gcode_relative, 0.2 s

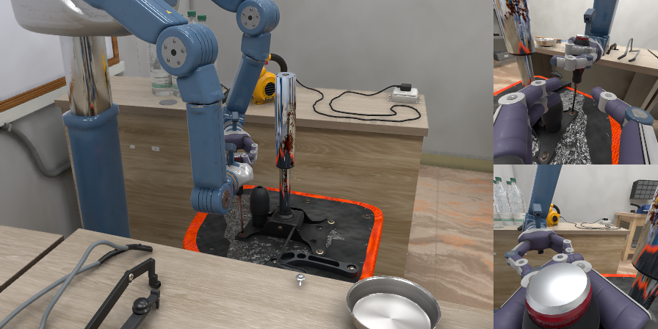R 431 -77 834, 3 100 0, 100 -3 8, 0, tips 0 2 138, 12 -32 63, -12 -32 62. L 385 -49 805, 42 -90 -14, -91 -42 1, 42, tips 0 30 146, 12 -29 147, -12 -29 147. Camera 831 -1193 1364, -31 85 -42, 94 34 -2

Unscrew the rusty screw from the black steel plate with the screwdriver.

T1 M100 (middle) 0.0 -2.0 -1.0
T2 G91 G1 X5.4 Y-14.2 Z-5.9 A-0.5 B-0.6 C-1.0 S42.3
